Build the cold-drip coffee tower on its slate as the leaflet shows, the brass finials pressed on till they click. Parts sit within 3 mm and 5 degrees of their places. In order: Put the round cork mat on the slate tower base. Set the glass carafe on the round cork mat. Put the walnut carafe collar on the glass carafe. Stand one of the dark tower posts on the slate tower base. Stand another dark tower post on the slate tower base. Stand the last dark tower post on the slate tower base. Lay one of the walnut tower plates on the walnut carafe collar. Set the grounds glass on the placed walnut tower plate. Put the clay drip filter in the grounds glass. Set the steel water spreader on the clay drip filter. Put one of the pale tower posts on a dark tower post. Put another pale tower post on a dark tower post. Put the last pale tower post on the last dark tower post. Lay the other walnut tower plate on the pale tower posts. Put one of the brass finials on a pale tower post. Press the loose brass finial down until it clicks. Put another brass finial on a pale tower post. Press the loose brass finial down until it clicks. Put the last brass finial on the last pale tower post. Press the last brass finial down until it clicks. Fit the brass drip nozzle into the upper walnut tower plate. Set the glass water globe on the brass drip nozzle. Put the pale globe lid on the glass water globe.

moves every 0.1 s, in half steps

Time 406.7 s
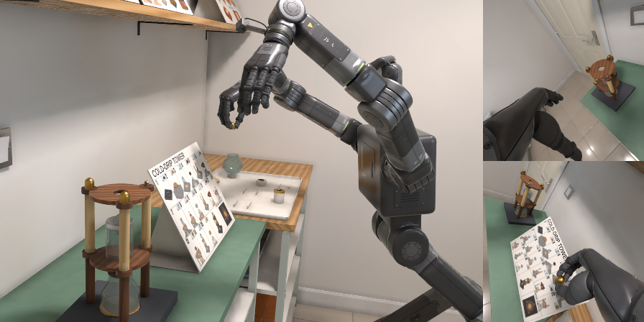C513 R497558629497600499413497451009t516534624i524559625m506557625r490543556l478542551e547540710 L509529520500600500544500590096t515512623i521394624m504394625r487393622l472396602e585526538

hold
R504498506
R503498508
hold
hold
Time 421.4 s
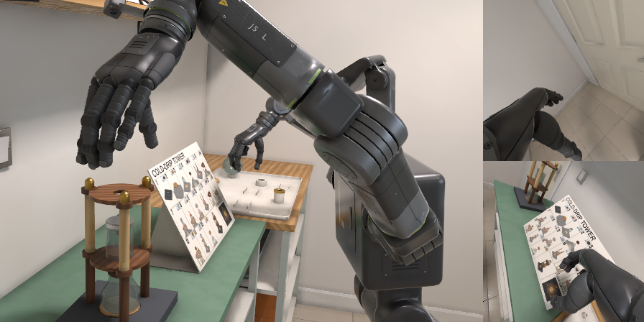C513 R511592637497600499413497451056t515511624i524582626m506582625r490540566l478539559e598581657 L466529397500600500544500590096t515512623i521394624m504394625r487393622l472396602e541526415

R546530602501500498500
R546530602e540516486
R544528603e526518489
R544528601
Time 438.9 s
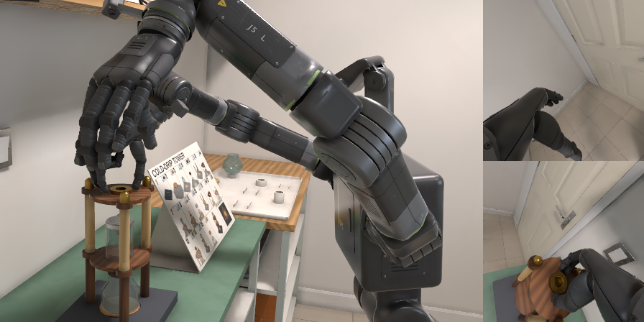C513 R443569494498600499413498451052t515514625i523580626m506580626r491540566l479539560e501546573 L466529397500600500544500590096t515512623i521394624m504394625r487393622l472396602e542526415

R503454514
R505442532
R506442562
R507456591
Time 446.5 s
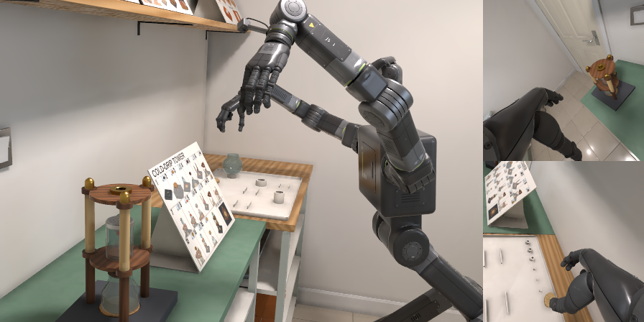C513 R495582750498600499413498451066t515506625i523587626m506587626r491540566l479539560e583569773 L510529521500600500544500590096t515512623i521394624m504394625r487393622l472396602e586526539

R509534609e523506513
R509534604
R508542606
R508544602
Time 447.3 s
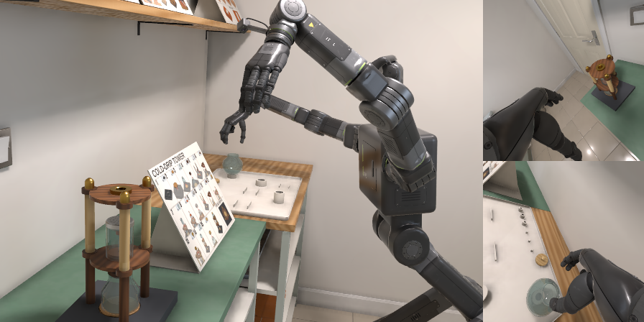C513 R498603790498600498413498451066t515506625i523587626m506587626r491540566l479539560e586574775 L510529521500600500544500590096t515512623i521394624m504394625r487393622l472396602e586526538

R503558531
R502538511
R502522501
R503510499
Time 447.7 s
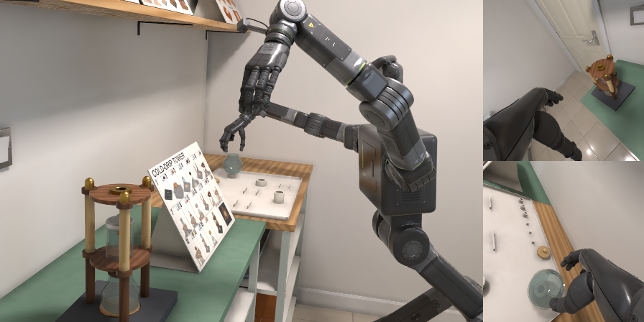C513 R498612793498600499413498451066t515506625i523587626m506587626r491540566l479539560e586577775 L510529521500600500544500590096t515512623i521394624m504394625r487393622l472396602e586526538

hold
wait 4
R501494496
hold
R503496497
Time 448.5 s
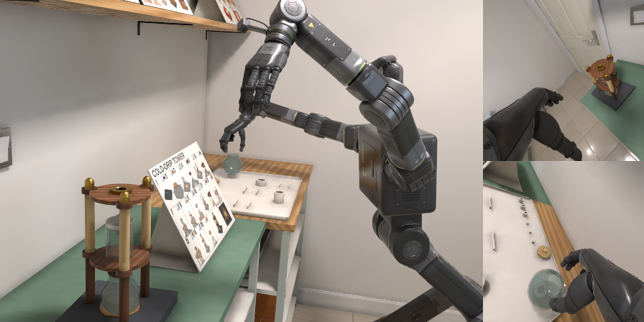C513 R498612793498600499413498451066t515506625i523587626m506587626r491540566l479539560e586577775 L510529521500600500544500590096t515512623i521394624m504394625r487393622l472396602e586526538

hold
hold
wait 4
R501506498e497512501 Le495508507
R501516498
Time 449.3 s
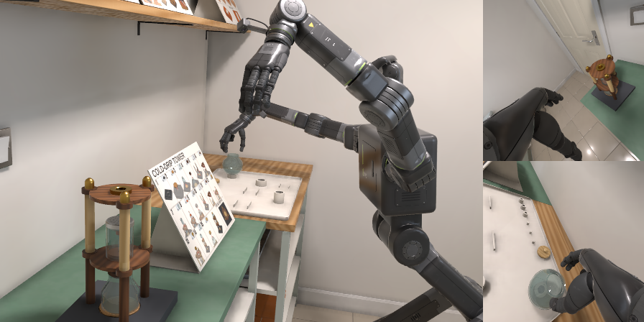C513 R498612793498600499413498451066t515506625i523587626m506587626r491540566l479539560e586577775 L510529521500600500544501590096t515512623i521394624m504394625r487393622l472396602e586526539

R500524500501500498500
R500520500t500503500i500499500m500497500
R503516499t500505500i500497500m500495500
R503508497m500495500
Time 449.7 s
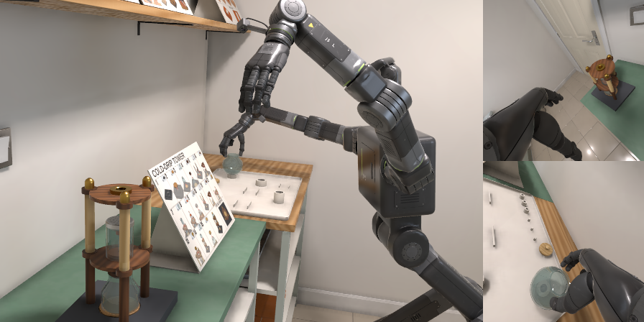C513 R497617793499600499413499451061t515509625i523586626m506584626r491540566l479539560e586580775 L510529521500600500544500590096t515512623i521394624m504394625r487393622l472396602e585526539

Rt500504500i500496500m500495500
Rt500504500i500496500m500495500
R503498499t500504500i500496500m500495500
Rt500499500i500496500m500494500
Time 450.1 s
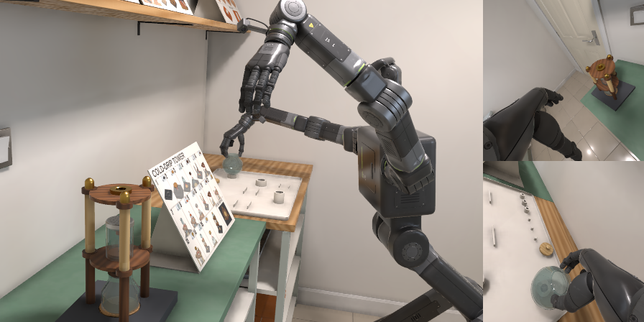C513 R497618793499600499413499451052t515513625i523581626m506578626r491540566l479539560e586580776 L510529521500600500544500590096t515512623i521394624m504394625r487393622l472396602e585526539

Ri500495500m500499500
Ri500495500
Ri500494500
Ri500499500m500499500
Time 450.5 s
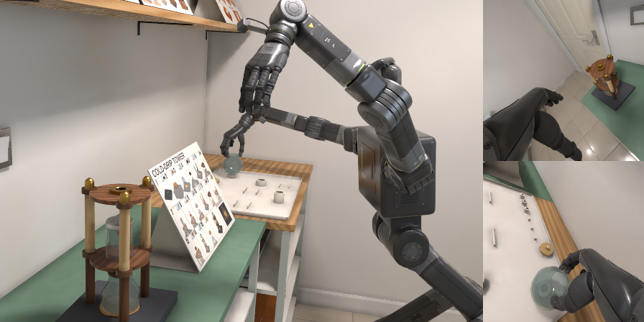C513 R497618793499600499413499451051t515511625i524576626m506577626r491540566l479539560e586580776 L510529521500600500544500590096t515512623i521394624m504394625r487393622l472396602e585526539

Rt500507499i500496499m500496499l500500499
Rt501515499i500494499m500493498r500500497l500500497
Rt501519497i499491498m500491497l501500497
R503498499t501517498r500500497
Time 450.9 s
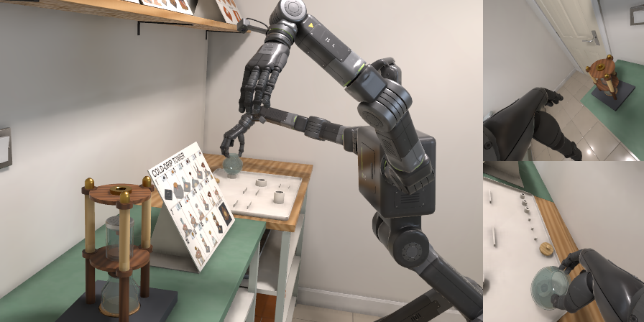C513 R498618793499600499413499451047t515513624i524575625m506576625r491540563l479539557e586580776 L510529521500600500544500590096t515512623i521394624m504394625r487393622l472396602e585526539

Rt501518497i499489498m500490497r499500497l501501498
Rt501518498m500490498l500500498
Rr500500497l500500498
Rr500501497l500500498
hold
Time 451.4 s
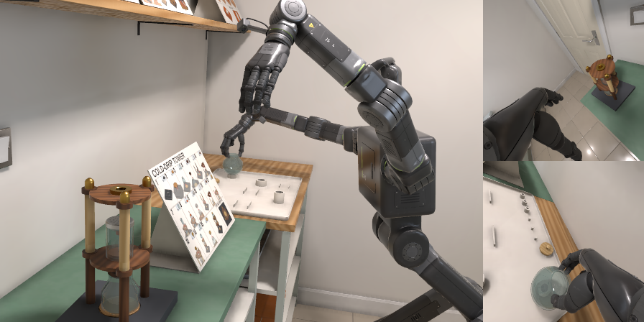C513 R498618793499600499413499451047t515513624i524574625m507575625r490540559l479540554e586580776 L510529521500600500544500590096t515512623i521394624m504394625r487393622l472396602e585526539

R503492499r500501498l500501498
R503480499
R501460498i499491499r500501498l500501498
R500440494
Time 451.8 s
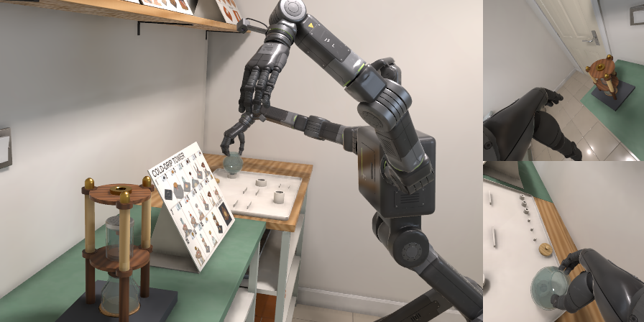C513 R498615793499600499413499451047t515512624i524574625m507575625r490541557l478541552e586579775 L510529521500600500544500590096t515512623i521394624m504394625r487393622l472396602e585526539

R501424477502502501500
R500412455r499501499l500501499
R499410431
R497420415
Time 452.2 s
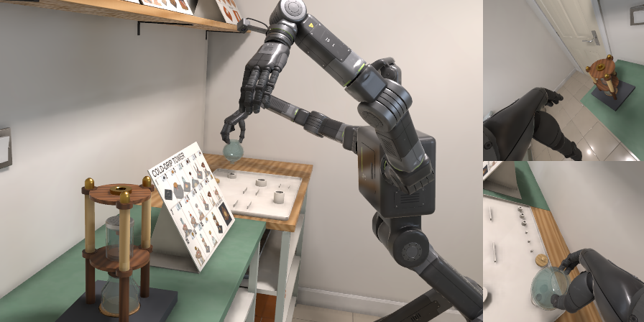C513 R497599786499600500412499452047t515513625i524574626m507575625r490543556l478542551e586575775 L510529521500600500544500590096t515512623i521394624m504394625r487393622l472396602e585526539

R497430404500502500500
R497438398e501484498
R496442393498502499500
R495446391497502501500
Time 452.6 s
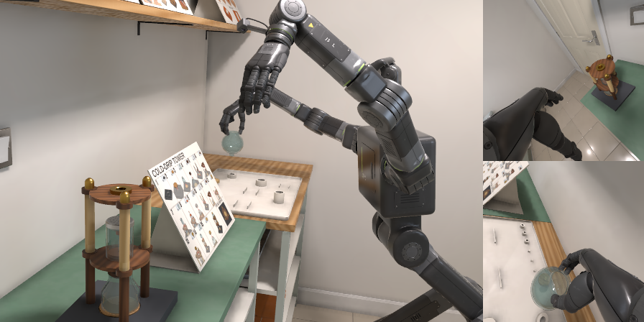C513 R496586765499600500412499453047t515513625i524574626m507575625r490543556l478542551e586572775 L510529521500600500544500590096t515512623i521394624m504394625r487393622l472396602e585526539

R495450391
R497452392500502500500
R495452391500502500500
R495452391e463474475
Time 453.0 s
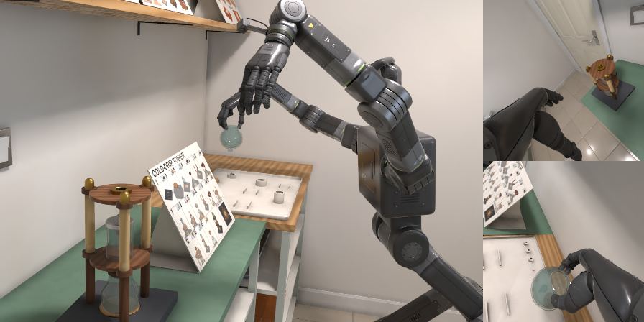C513 R494577743499600500411499454047t515513625i524574626m507575625r490543556l478542551e580569772 L510529521500600500544500590096t515512623i521394624m504394625r487393622l472396602e585526539

R496452389498502499500e459470469
R497452392e454468463
R497452392500502500500e455470461
R497452392499502502500e454466454
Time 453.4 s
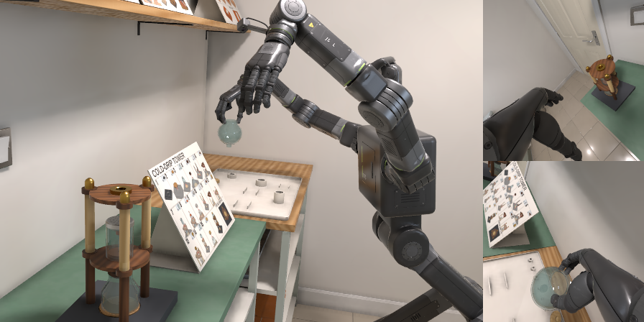C513 R493568721499600499410499455047t515513625i524574626m507575625r490543556l478542551e571563765 L510529521500600500544501590096t515512623i521394624m504394625r487393622l472396602e585526539

R495456391500502500500e452468447
R495450391499502502500e450460440
R496454393500504500500e457460438
R496452393
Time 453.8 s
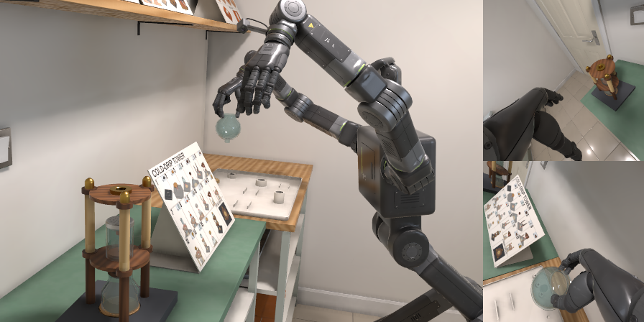C513 R492559699499600499410499457047t515513625i524574626m507575625r490543556l478542551e561555753 L510529521500600500544500590096t515512623i521394624m504394625r487393622l472396602e585527539

R496452393
R497452392499502502500t502519497
R497452392
R496452393499502502500
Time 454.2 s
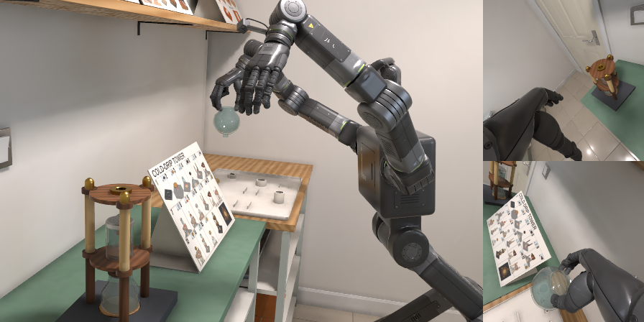C513 R490550676499600499409499459047t516513624i524574626m507575625r490543556l478542551e554546737 L510529520500600500544500590096t515512623i521394624m504394625r487393622l472396602e585527539

R496454400499502502500e482454409
R498458407e489456412
R499466426500502500500e496464423
R499476448500502500500
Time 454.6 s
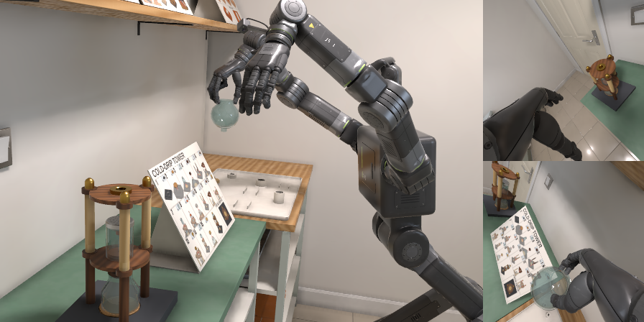C513 R489542657499600500409499460047t516513624i524575626m507575625r490543556l478542551e551538719 L510529520500600500544500590096t515512623i521394624m504394625r487393622l472396602e585526539

R499484470
R501488487
R503492497
hold
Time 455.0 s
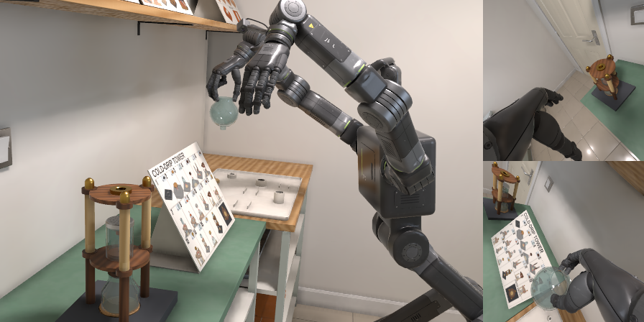C513 R489540652499600500408499460047t516513624i524575626m507575625r490543556l478542551e551536714 L510529520500600500544500590096t515512623i521394624m504394625r487393622l472396602e585526539

hold
hold
R501498503
hold
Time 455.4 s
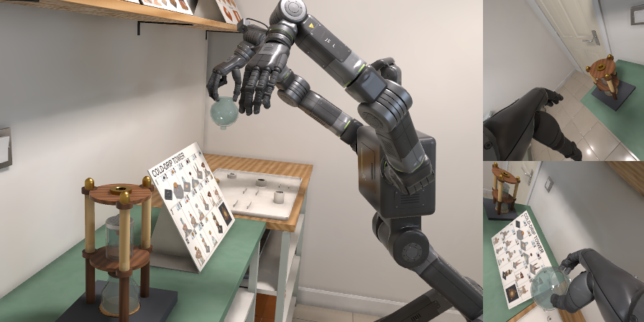C513 R489540652499600500408499460047t516513624i524575626m507575625r490543556l478542551e551536714 L510529520500600500544500590096t515512623i521394624m504394625r487393622l472396602e585526539

B501502500
B503507500
B506514500
B509521500
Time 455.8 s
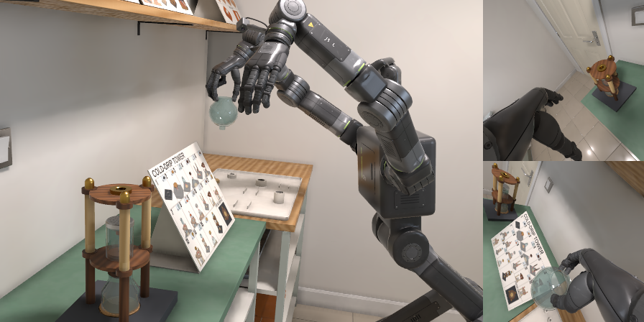C513 R488540650499600499408499460047t516513624i524575626m507575625r490543556l478542551e550536711 L509528518500600499544501590096t515512623i521394624m504394625r487393622l472396602e584526536

B512529500
B514536500
B517543500
B519548500
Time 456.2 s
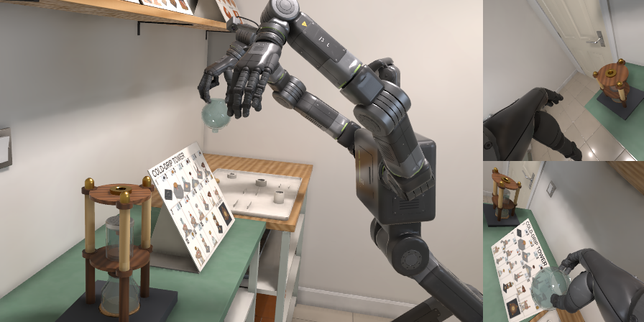C513 R482540635499600499408499460047t516513624i524575626m507575625r490543556l478542551e545536696 L504529503500600500544501590096t515512623i521394624m504394625r487393622l472396602e579527522

R503496497 B522552499
B523556499
B525561500
B526563500
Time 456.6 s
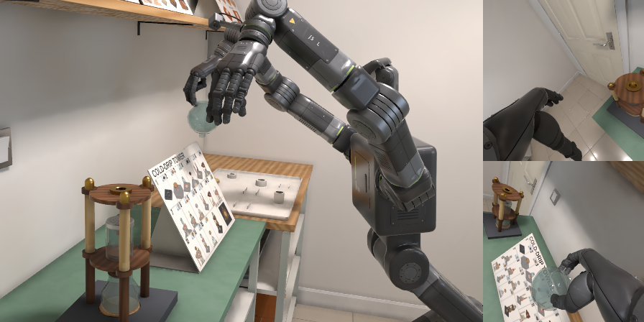C513 R474540611499600499408499460047t516513624i524575626m507575625r490543556l478542551e536536672 L494529479500600500544500590096t515512623i521394624m504394625r487393622l472396602e570527498

B527565500
B527565500
B527566500
B526565500
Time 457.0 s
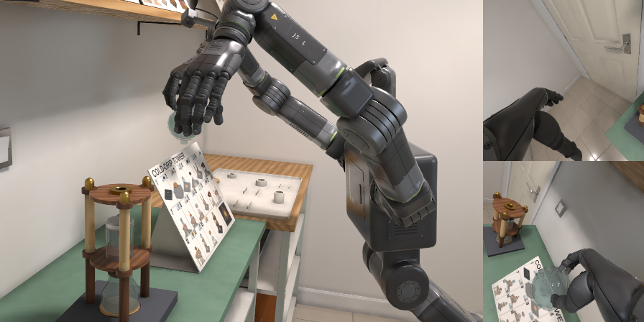C513 R463540582499600500408499460047t516513624i524575626m507575625r490543556l478542551e525536644 L484529451500600500544500590096t515512623i521394624m504394625r487393622l472396602e559526469

B525564499
B525562499
B524558500
B522552500
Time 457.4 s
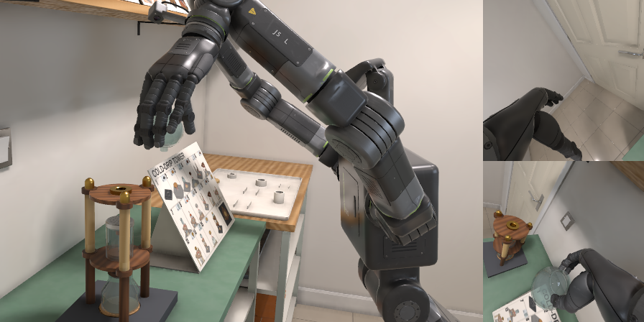C513 R454540555499600500408499460047t516513624i524575626m507575625r490543556l478542551e516536618 L474529424500600500544500590096t515512623i521394624m504394625r487393622l472396602e550526443

B520548500
B517542500
Rt500519497i498490498 B515536500
B512530500
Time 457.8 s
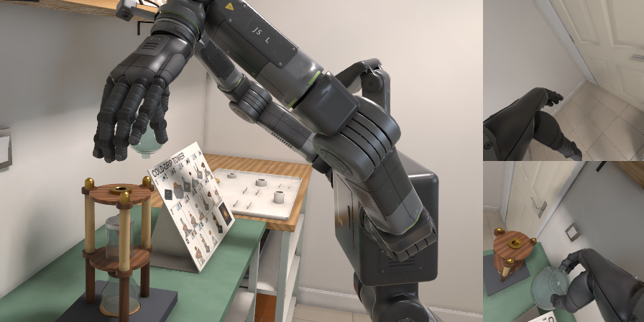C513 R447540537499600500408499460047t516513624i524575626m507575625r490543556l478542551e509536600 L467529405500600500544500590096t515512623i521394624m504394625r487393622l472396602e543526424

B509523500
B506516500
B503508500
hold
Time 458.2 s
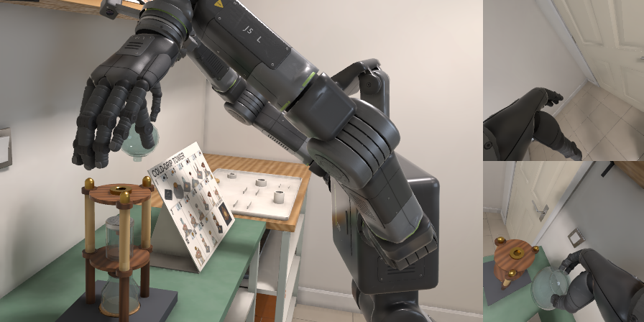C513 R444540529499600500408499460047t515513624i523574626m507575625r490543556l478542551e506536592 L465529398500600500544500590096t515512623i521394624m504394625r487393622l472396602e540526417

hold
R504494491
R502492468
R499488437
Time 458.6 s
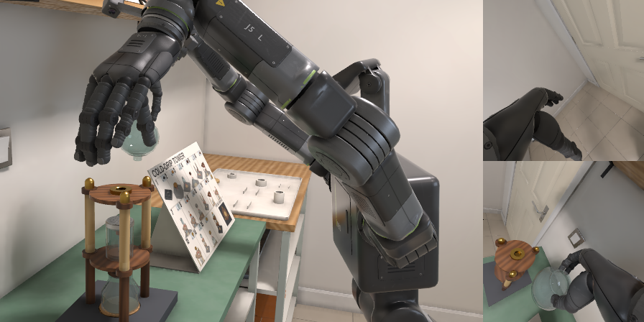C513 R444539528499600499408499460047t515513624i523574626m506575625r490543556l478542551e506535589 L465529399500600500544501590096t515512623i521394624m504394625r487393622l472396602e540526417

R498484418499502502500
R501484399499504502500
R501488393e528474380
R501502399e534478385
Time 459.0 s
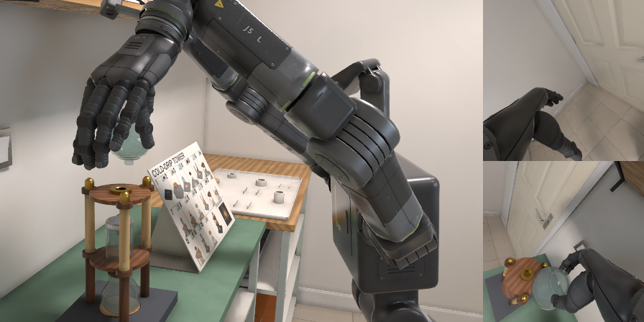C513 R443538508499600500408499462047t515513624i523574626m506575625r490543556l478542551e509532569 L465529398500600500544500590096t515512623i521394624m504394625r487393622l472396602e540526417

R500512412499502502500e532494401
R501524442499502502500e514510443
R500528472
R500524496
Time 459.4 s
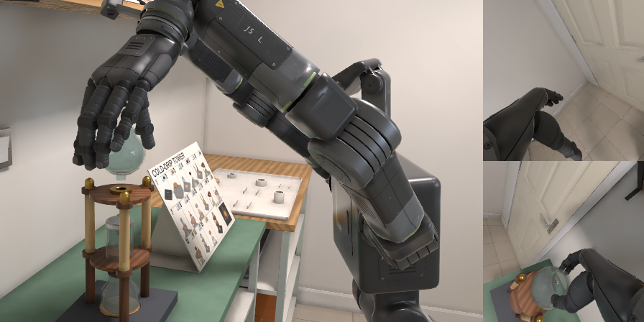C513 R443542494499600500407499463047t515513624i523574626m506575625r490543556l478542551e512532556 L465529398500600500544500590096t515512623i521394624m504394625r487393622l472396602e540526417

R501510503
hold
hold
hold
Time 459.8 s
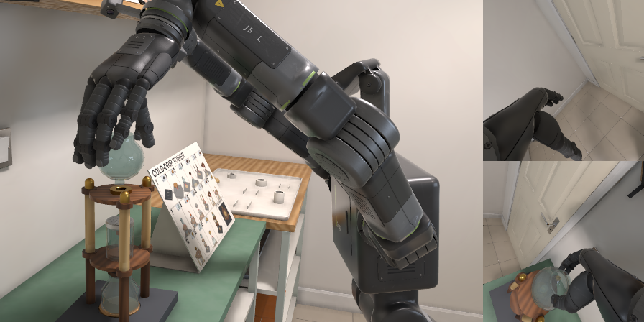C513 R443544494498600499407498463047t515513624i523574626m506575625r490543556l478542551e511532557 L465529398500600500544500590096t515512623i521394624m504394625r487393622l472396602e540526417

hold
hold
hold
hold
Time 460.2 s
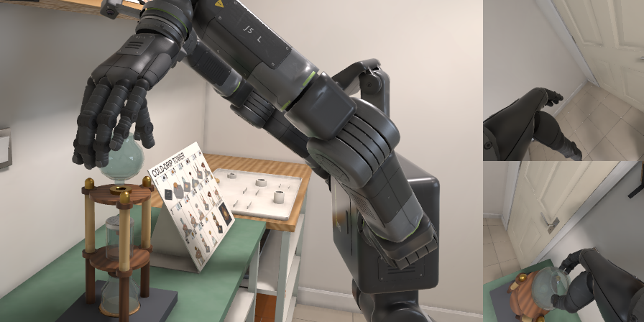C513 R443544494499600499407498463047t515513624i523574626m506575625r490543556l478542551e511532557 L465529398500600500544500590096t515512623i521394624m504394625r487393622l472396602e540526417

R504498506
hold
hold
hold
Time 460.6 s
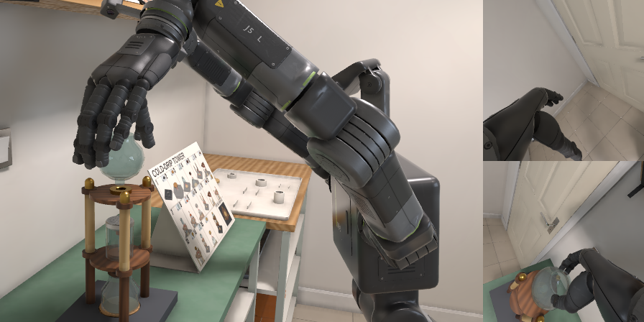C513 R443544494498600499407498463047t515513624i523574626m506575625r490543556l478542551e511532558 L465529398500600500544500590096t515512623i521394624m504394625r487393622l472396602e540526417

hold
hold
hold
hold
hold
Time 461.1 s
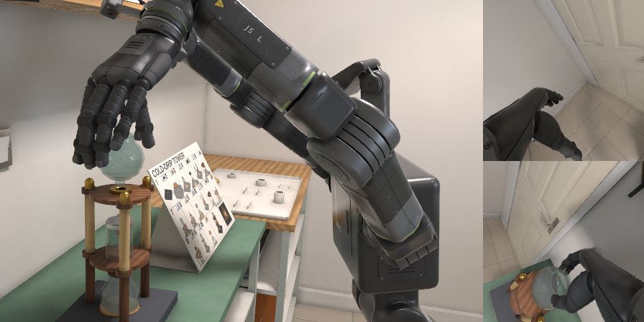C513 R443544494499600499407498463047t515513624i523574626m506575625r490543556l478542551e511532558 L465529398500600500544500590096t515512623i521394624m504394625r487393622l472396602e540526417

R506500502
R507504503
R506506502
R505506504
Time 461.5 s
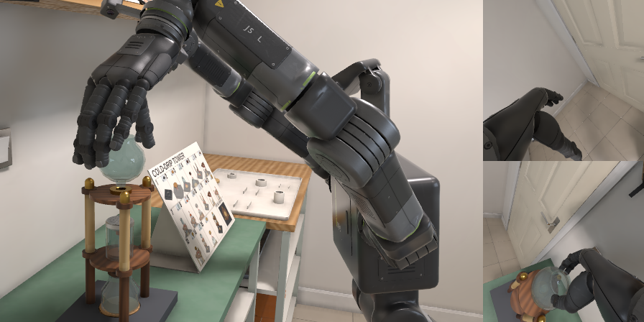C513 R443545494498600499407498463047t515513624i523574626m506575625r490543556l478542551e510533560 L465529398500600500544500590096t515512623i521394624m504394625r487393622l472396602e540526417

R503506503
R503506503
R503506503
R503508503
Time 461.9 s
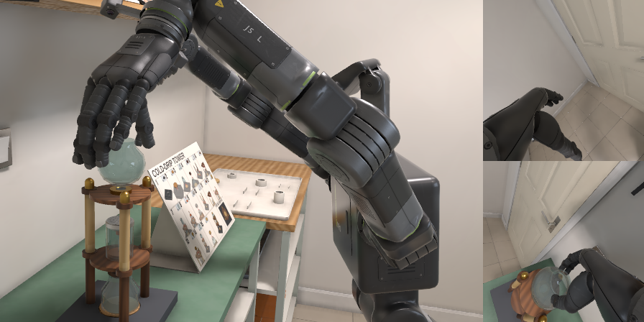C513 R443547494498600499407498463047t515513624i523574626m506575625r490543556l478542551e509533561 L465529398500600500544500590096t515512623i521394624m504394625r487393622l472396602e540526417

R503508503
R504508501
R503504503
R503504503
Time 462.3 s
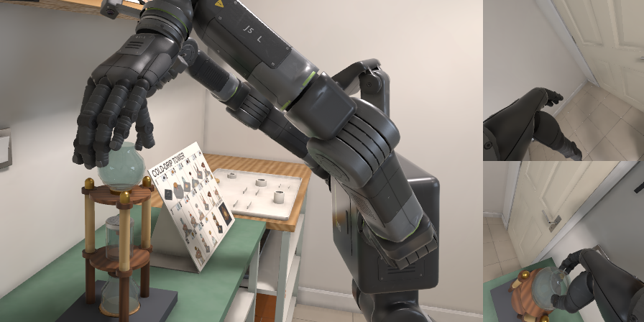C513 R443549494498600499407498463047t515513624i523574626m506575625r490543556l478542551e508534563 L465529398500600500544500590096t515512623i521394624m504394625r487393622l472396602e540526417

hold
hold
hold
Rt501514499i500493499m499493499
Rt500505500i500498500m500498500
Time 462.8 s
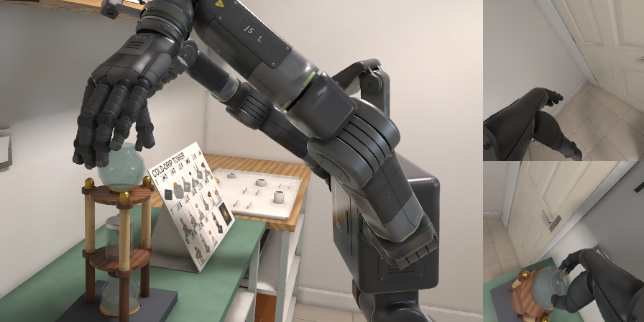C513 R443549494498600499407498463047t515513624i524575626m506575626r490543556l478542551e508534563 L465529398500600500544500590096t515512623i521394624m504394625r487393622l472396602e540526417

R503496503t500499500i500501500m500501500
Rt500499500
Rt500498500i500502500m500502500
Rt500498500i500502500m500502500
Rt500495500i500507500m500507500r500499502l500499501
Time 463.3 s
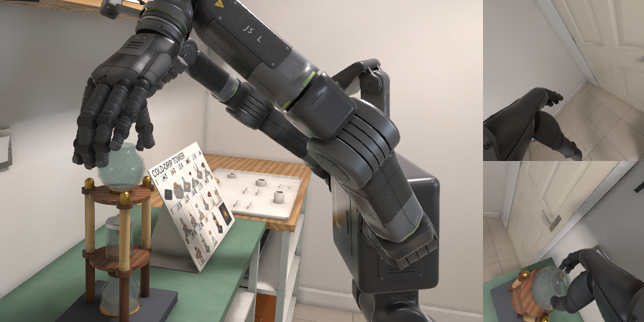C513 R443549494499600499407498463054t515509625i524578626m506579626r490543556l478542551e508534563 L465529398500600500544500590096t515512623i521394624m504394625r487393622l472396602e540526417

Rt500497500i500507500
Rt501500500r500500505l501498505
Rt500502500r500499504l501499503
Rr501497504l501499506
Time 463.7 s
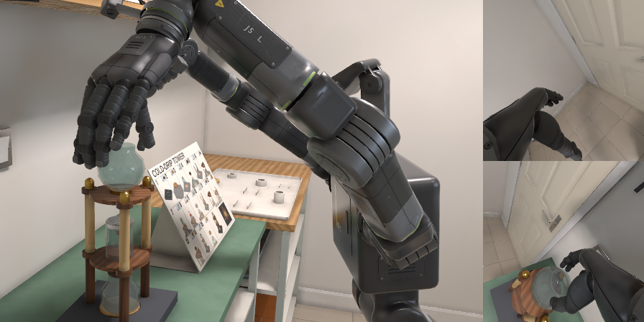C513 R443549494498600499407498463061t515508625i524584626m506584626r490541561l478540555e508534563 L465529398500600500544500590096t515512623i521394624m504394625r487393622l472396602e540526417

Rr500499505
Rl501499504
Rr500501503l500500502
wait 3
R504498501
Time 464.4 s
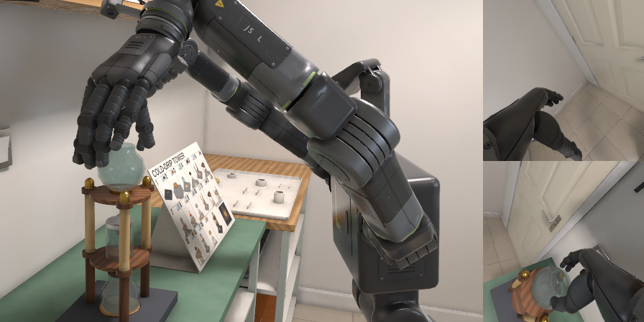C513 R443549494498600499407498463060t515509625i524584626m506584626r490540566l478539560e508534563 L465529398500600500544500590096t515512623i521394624m504394625r487393622l472396602e540526417

hold
R502498501
hold
hold
hold
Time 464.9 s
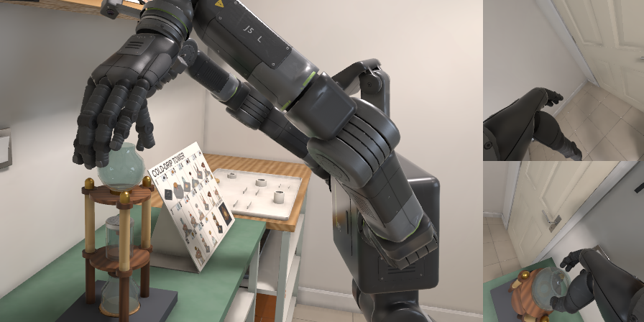C513 R443549494498600499407498463060t515509625i524584626m506584626r490540566l478539560e508534562 L465529398500600500544500590096t515512623i521394624m504394625r487393622l472396602e540526417

R503486503
R504474506t500497500i500503500m500504500
R506458513500502500500t500496500i500504500
R507452526500506500500t500497500
